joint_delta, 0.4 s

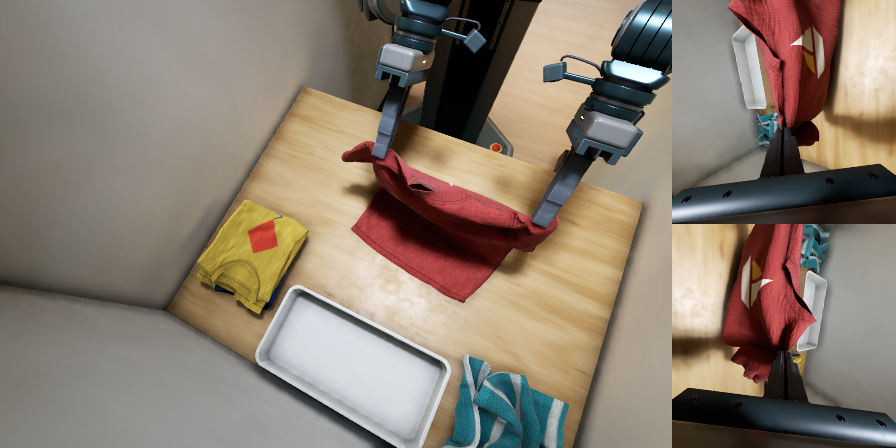R joints -3 1 -33 137 -27 -99 -60, 474 -114 259, 67 -10 -74, 72 -15 67, 2. L joints 2 12 -20 135 2 -92 -73, 523 162 250, 66 -10 -75, -74 11 -66, 2. Torso joints 930. Camera 789 -23 812, -27 -21 -94, -31 94 -12

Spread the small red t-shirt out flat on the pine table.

R624494550494552460445499 L625469505462513466491498
